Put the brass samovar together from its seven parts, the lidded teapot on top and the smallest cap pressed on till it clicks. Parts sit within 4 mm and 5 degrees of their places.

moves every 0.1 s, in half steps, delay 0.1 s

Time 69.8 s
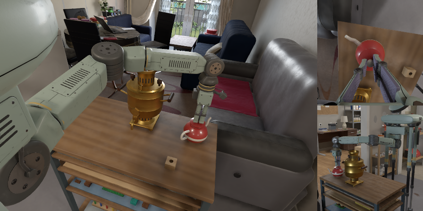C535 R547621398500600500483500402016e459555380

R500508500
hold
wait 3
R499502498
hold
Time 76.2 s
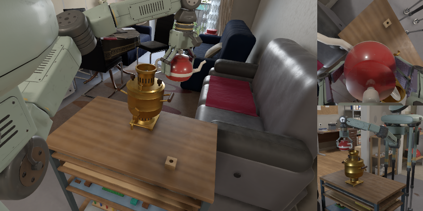C535 R515567409500600500413500450112e434534377

R410452542
R407464544500502500500
R412490542
R424514537
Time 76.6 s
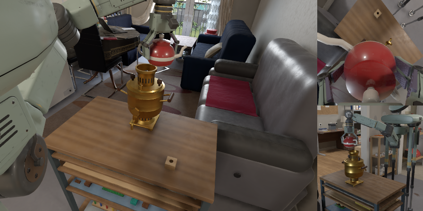C535 R496558418501600500411501455112e422532376

R449532527
R476534515
R493522504
hold
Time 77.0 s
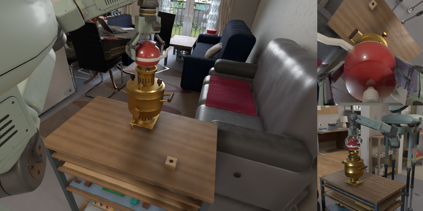C535 R487565423500600500411500455112e415535377

hold
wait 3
R502496499
hold
hold
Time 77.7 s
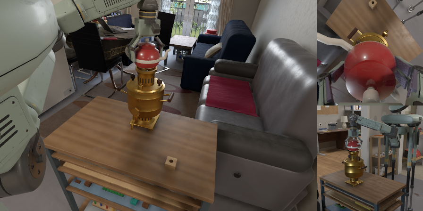C535 R487565423500600500411500455112e415535377

hold
R500500500
R498504501
R498508501
R498508501
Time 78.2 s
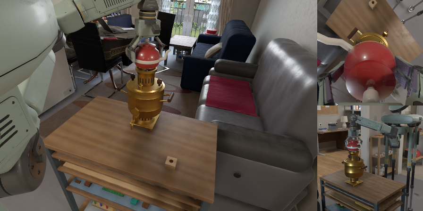C535 R487566423500600500411500455112e415536377

R500508500
R499506498
R499506498
R500506500
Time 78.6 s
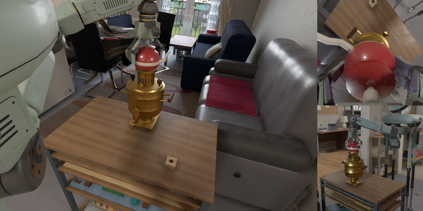C535 R487568423500600500411500455112e414537378

R500506500
hold
R500498500
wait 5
R500498500500500500510
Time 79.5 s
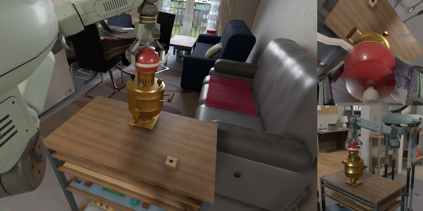C535 R487569423500600500411500455112e414537378

R500500500
hold
hold
hold
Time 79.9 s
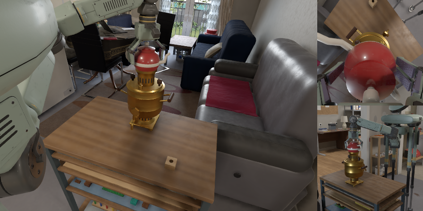C535 R487569423500600500411500455120e414537378

hold
R500476500
R500452500
R500434497
R501436494
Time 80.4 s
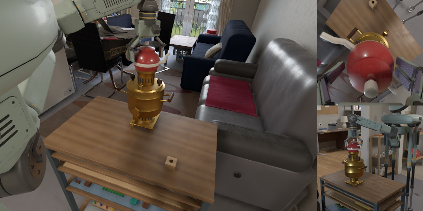C535 R487563423500600500411500455120e417533377

R503448479
R504462458
R507474427
R507480406
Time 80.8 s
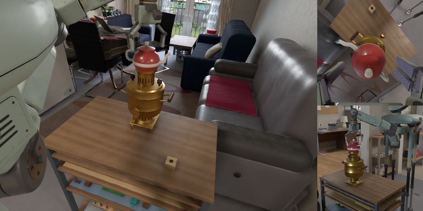C535 R488553417500600500411500455120e416529374

R509488396
R511492394
R510498393
R509500401
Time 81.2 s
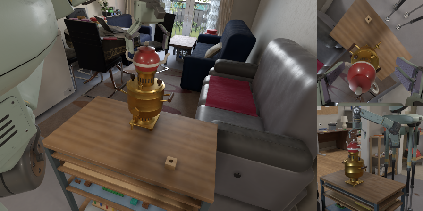C535 R490550395500600501411500455120e410525370

R508506423
R506508448
R503508472
hold
